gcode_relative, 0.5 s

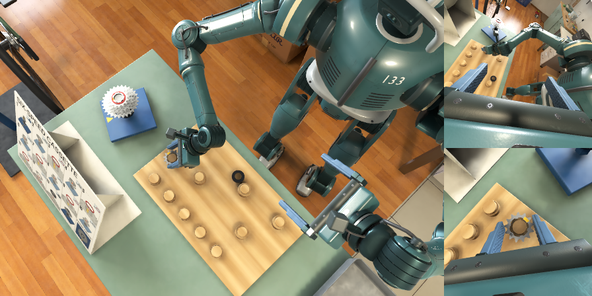R 496 -325 58, 40 -48 -78, -75 -66 1, 53. L 443 33 449, -26 -81 -53, -95 11 30, 110. Base. Camera 665 -16 1084, -27 -18 -95, -61 80 2

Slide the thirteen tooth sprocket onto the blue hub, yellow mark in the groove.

T1 G91 G1 X-2.8 Y-28.1 Z60.8 A0.3 B0.3 C16.4 S42.5
